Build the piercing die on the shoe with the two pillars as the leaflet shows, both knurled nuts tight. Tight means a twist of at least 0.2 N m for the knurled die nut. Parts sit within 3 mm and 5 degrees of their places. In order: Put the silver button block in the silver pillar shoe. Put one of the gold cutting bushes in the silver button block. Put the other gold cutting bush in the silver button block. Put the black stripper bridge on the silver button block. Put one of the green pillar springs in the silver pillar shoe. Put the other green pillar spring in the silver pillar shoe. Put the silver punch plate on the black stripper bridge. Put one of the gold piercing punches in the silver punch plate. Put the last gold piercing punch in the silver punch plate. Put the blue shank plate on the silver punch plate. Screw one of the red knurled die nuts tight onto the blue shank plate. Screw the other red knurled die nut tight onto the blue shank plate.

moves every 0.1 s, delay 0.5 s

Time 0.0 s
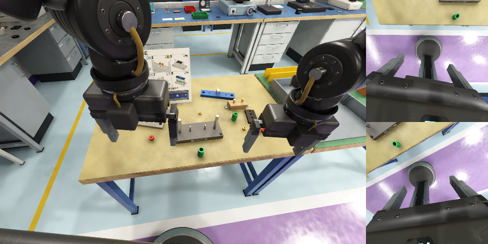C549 R556582300500600500600500492110e617506299 L483566297500600500600500492110e420481302

hold
B500500495
B500500482
B500500465
R502500499e501495496 B500500450
Re501492494 B500500439
B500500433
R501500499 L501500499 B500500432
Re500497497 B500500437
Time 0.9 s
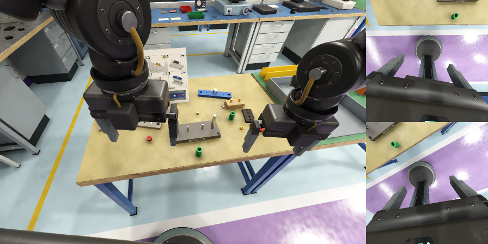C549 R556582300500600500600500492110e618506299 L483566297500600500600500492110e420481302

B500500447
B500500462
R498499500e500505504 B500500479
Re500506505 B503500494
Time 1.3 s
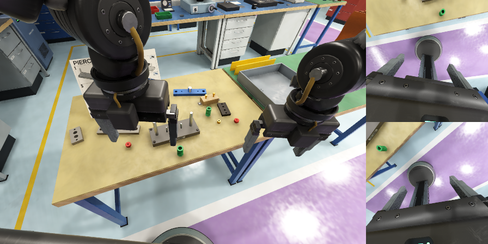C549 R556582300500600500600500492110e617504297 L483566297500600500600500492110e420481302

R497500501e499509507 B513500501
L498500502 B526500501
B539500501
B550500500
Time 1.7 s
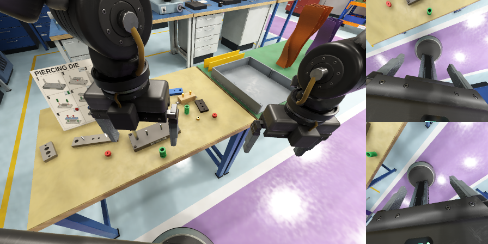C549 R556582300500600501600500492110e617504297 L483566297500600500600500492110e419481302

B558500500
B562500501
B562500501
L499500498 B560500500
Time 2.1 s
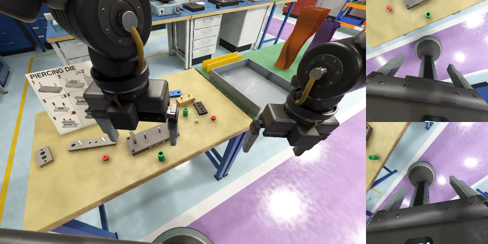C549 R556582300500600501600500492110e618506300 L483565297500600501600500492110e420481303

B553500500
B544500500
B532500500
B518500500
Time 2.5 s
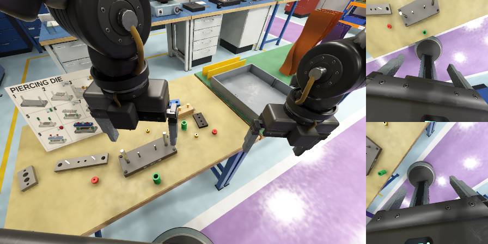C549 R556582300500600500600500492110e617506299 L483566297500600500600500492110e420481301

B506500503
B500500512
B499500525
Re499496498 B500500539
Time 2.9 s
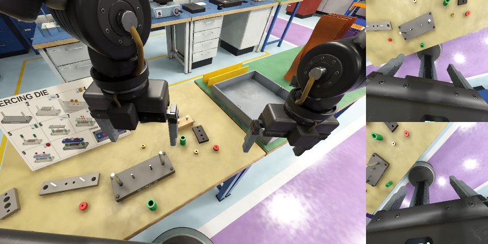C549 R556583300500600500600500492110e617506297 L483566296500600499600500492110e419480300

L498501503 B500500552
R498500503 B500500562
B500500569
R498499498 B500500574
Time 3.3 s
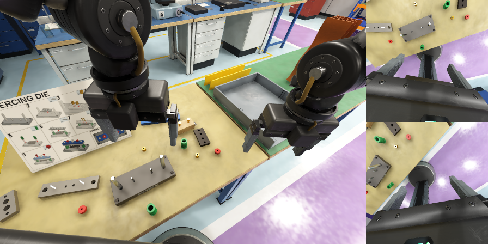C549 R556582300500600501600500492110e617506300 L483566297500600500600500492110e419481303

L499499498 B500500576
Re500504503 B500500576
R500500501 B500500571
B500500565
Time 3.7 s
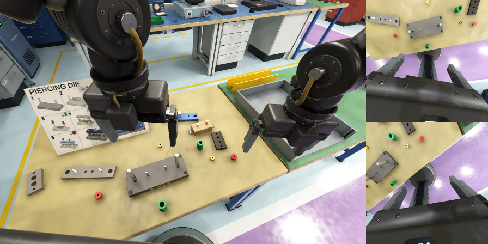C549 R556582300500600500600500492110e617505298 L483566296500600500600500492110e419481301

B500500556
B500500545
B500500532
R502500499 B500500518
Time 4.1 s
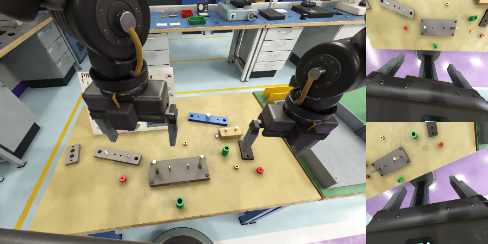C549 R556582300500600500600500492110e617506299 L483566297500600500600500492110e419481302

L502500500
L502500500
L502500500
hold
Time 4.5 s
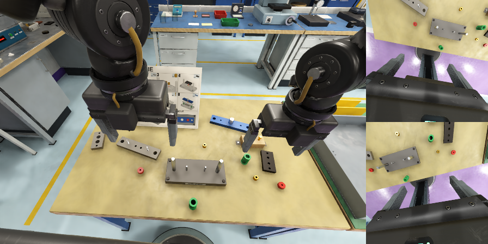C549 R556582300500600500600500492110e618506299 L483566297500600500600500492110e420481302

hold
R500500500
hold
hold
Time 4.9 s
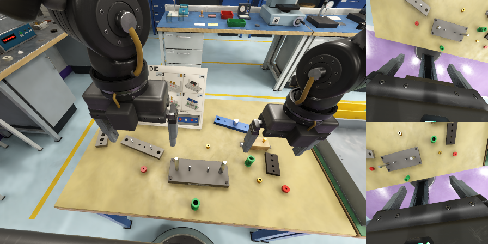C549 R556582300500600500600500492110e617506299 L483566297500600500600500492110e419481302

hold
hold
hold
L494506505500493500464
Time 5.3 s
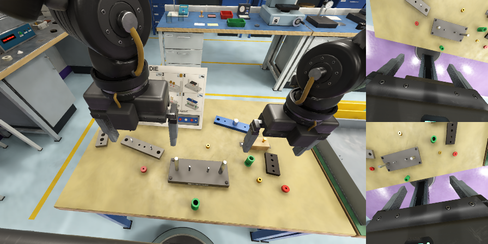C549 R556582300500600500600500492110e618506299 L483566297500600500600500492110e420481302

L488513510500485500500
L480521516500476500500
L475526520500470500500
L471530523500466500500e478521513
L471531524500464500500e477522512
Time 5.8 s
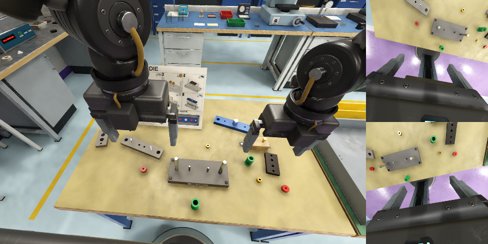C549 R556582300500600500600500492110e618506299 L483566297500600500600500493110e419481302

L471530523500464500500e477523511
L472530523501465500500e477524511
L471530523501465500500e477525509
L471531524501464500500
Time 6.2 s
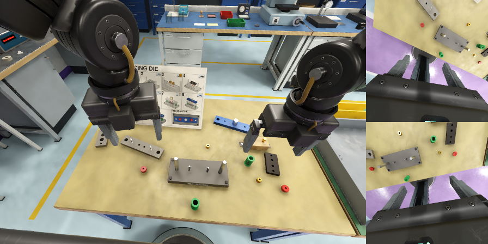C549 R556582300500600500600500492110e617506299 L475575303500600500596500526074e412488307

L470530524500464500500
L471530524500465500500
L471530524500465501500
L472530523501464501500e481525503
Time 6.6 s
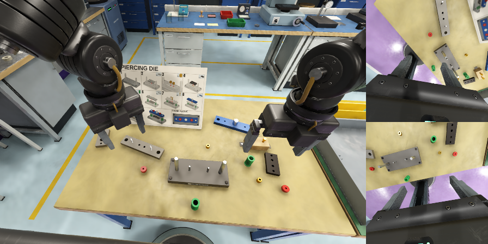C549 R556582300500600500600500492110e618506299 L464587313500600500573500569074e403498312

L472530523501464501500e481524501
L471530524501464500500e479525499
L471530524501465500500e481525499
L471531524501465500500
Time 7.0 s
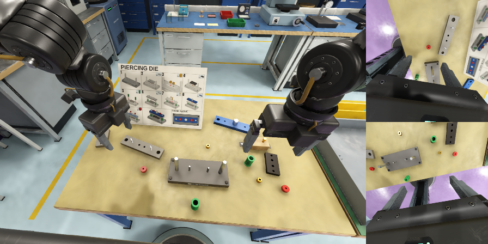C549 R556582300500600500600500492110e618506299 L452599322500600499532501595074e394509314

L471531524500465500500
L471530524500464500500
L472530524501465500500
L472530523501465501500
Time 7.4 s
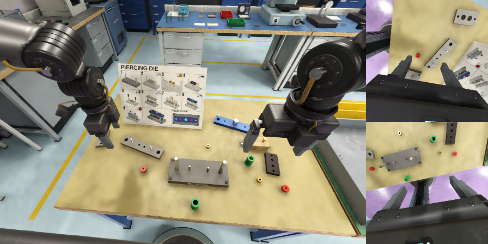C549 R556582300500600500600500492110e617506299 L441611331500600500483500599074e386519314

L472530523501465501500e493520500
L472530524501464500500e496519501
L472530524501464500500
L472530524501465500500
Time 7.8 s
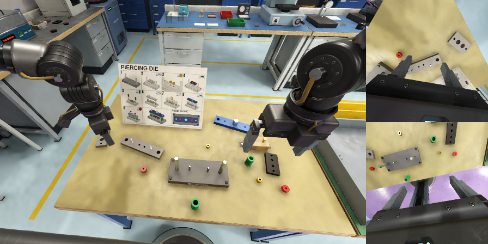C549 R556582300500600500600500492110e618506299 L429623341500600499439501579074e380530314

L473529523500466500500
L474527522500468500500
L480521518501475500500
L486515513501482500500
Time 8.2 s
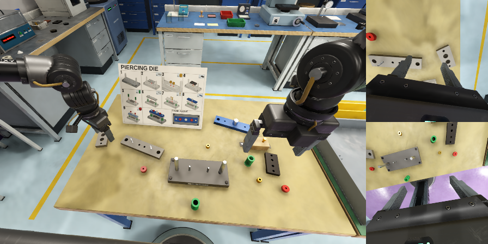C549 R556582300500600500600500492110e618506299 L418635350500600500409500541074e378538314

L493508507501490500500
hold
hold
hold
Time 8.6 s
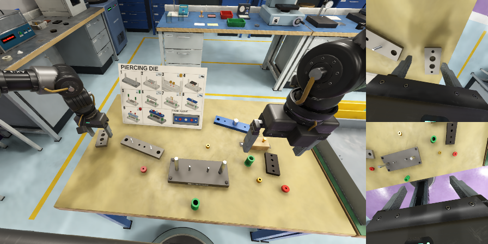C549 R556582300500600500600500492110e618506299 L407646359500600499400500497074e378546315

hold
L500507501
L500515501
L500520501500500501500
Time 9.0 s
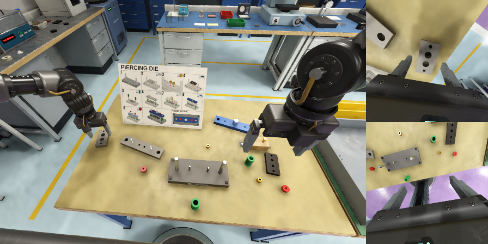C549 R556582300500600500600500492110e618506299 L405650361500600500401500485074e378548316

L500518500
L500511500
hold
hold
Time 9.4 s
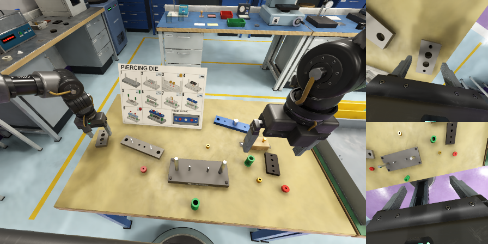C549 R556582300500600500600500492110e618506299 L405652361500600500401500485074e379550316

L500499500500500500460
L500499500500500500460
L500500500500500500460
L500500500
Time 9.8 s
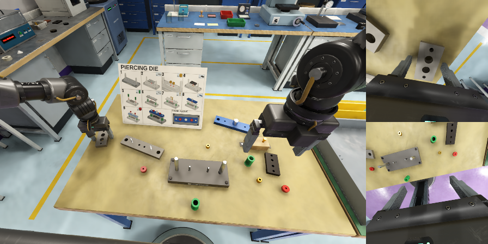C549 R556582300500600500600500492110e618506299 L405657361499600500401499485074e380553317

L500500500500500500460
L500499500500500500460
L500498500500500500490
L500492500500500500490
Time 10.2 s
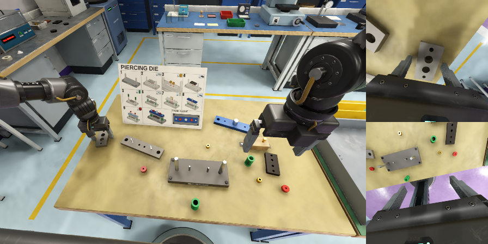C549 R556582300500600500600500492110e618506299 L405657362499600500401499485060e380553317

L500484500500500500490
L501475500
L501470499
L501473499e496483496
L501480499e499486498
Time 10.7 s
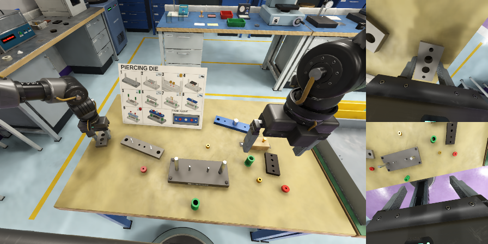C549 R556582300500600500600500492110e618506299 L404657361499600500401499485050e380553317

L501489500
hold
hold
L500498499
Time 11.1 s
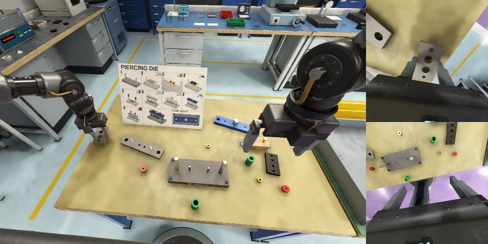C549 R556582300500600500600500492110e618506299 L405648361499600500401499485050e378547315

hold
hold
hold
hold
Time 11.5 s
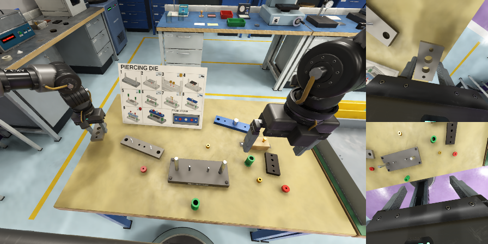C549 R556582300500600500600500492110e618506298 L405644361499600500401499485050e378545315

hold
L511494497501497500500
L523491494501493500500
L538486490500488500500
L548484488500484500500
L557482486500482500500
L561481485500481500500e527492518
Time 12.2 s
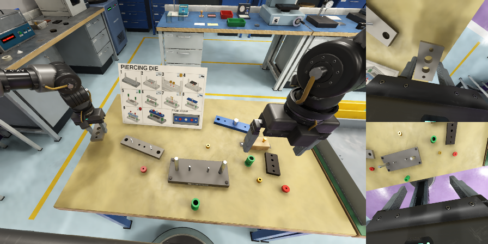C549 R556582300500600500600500492110e618506298 L406644361499600500401499484050e378545315

L562480485499480499500e531490519
L561480485500480499500e535489519
L561481485500480499500e542484519
L561481485500480500500e546480518
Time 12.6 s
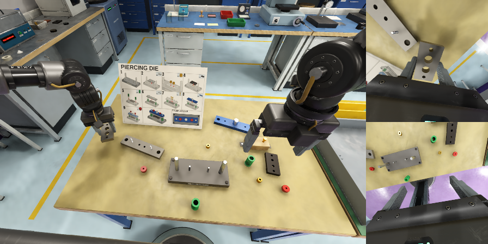C549 R556582300500600500600500492110e618506299 L423639357499600501406500465050e383543319

L561481484499479500500e549484517
L562480484500479500500e551481514
L561481483500480500500e553480511
L560482482500480500500e554482508
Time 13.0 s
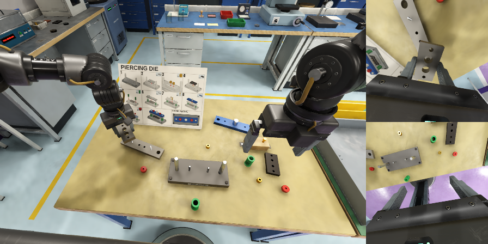C549 R556582300500600500600500492110e618506299 L447632351500600501419500441050e397539326

L558487475500479499500e551491506
L556492468500478499500e550497504
L554496462500479499500e553492500
L552498460500479500500e556491497
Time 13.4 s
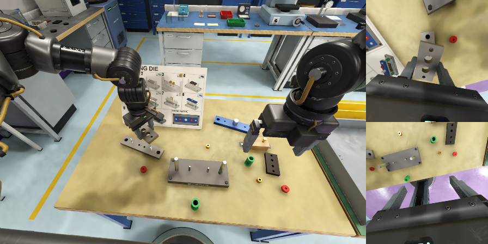C549 R556583300500600500600500492110e617506299 L471625345499600501439500421050e417532332

L551499460500479500500e557496495
L548504461500480500500e553506495
L536518472500485499500e541517497
L521530483500491499500e527526500
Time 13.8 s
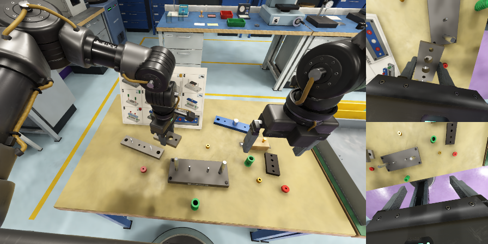C549 R556582300500600500600500492110e618506299 L493622334500600500464500407050e437529334

L507533494e514527502
L501526499e507522502
L499514501e502511501
L499504499500500500500e501504500
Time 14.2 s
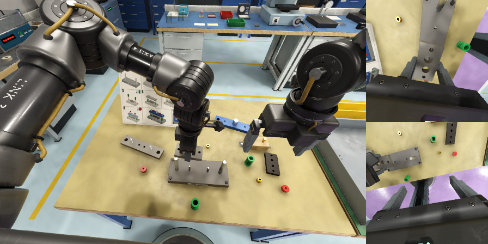C549 R556582300500600500600500492110e617506299 L511625320499600501489501401050e457530333

Le499498500
L500498499
hold
hold
